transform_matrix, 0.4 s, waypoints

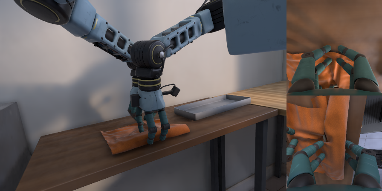R 362 96 24, 15 -3 -99, -98 16 -15, 49, tips 19 -33 131, 19 32 131, -19 32 131, -19 -33 131. L 494 45 17, 13 -2 -99, -19 -98 0, 15, tips 18 16 131, 19 -15 131, -19 -14 130, -19 14 130. Base. Camera -17 326 216, 85 -49 -18, -51 -85 -11
right matrix: -0.159 -0.975 0.153 0.362 -0.987 0.156 -0.026 0.096 0.001 -0.155 -0.988 0.024; gripper: 0.049; thumb: 0.019 -0.033 0.131; index: 0.019 0.032 0.131; middle: -0.019 0.032 0.131; ring: -0.019 -0.033 0.131
left matrix: 0.973 -0.193 0.129 0.494 -0.191 -0.981 -0.024 0.045 0.131 -0.002 -0.991 0.017; gripper: 0.015; thumb: 0.018 0.016 0.131; index: 0.019 -0.015 0.131; middle: -0.019 -0.014 0.130; ring: -0.019 0.014 0.130
base: 0.000 0.000 0.000

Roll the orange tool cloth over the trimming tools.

right matrix: -0.159 -0.976 0.152 0.363 -0.987 0.156 -0.026 0.096 0.002 -0.154 -0.988 0.024
left matrix: 0.972 -0.192 0.137 0.506 -0.190 -0.981 -0.024 0.044 0.139 -0.003 -0.990 0.013; index: 0.019 -0.016 0.131; middle: -0.019 -0.019 0.132; ring: -0.019 0.019 0.132
base: 0.000 0.000 -0.001
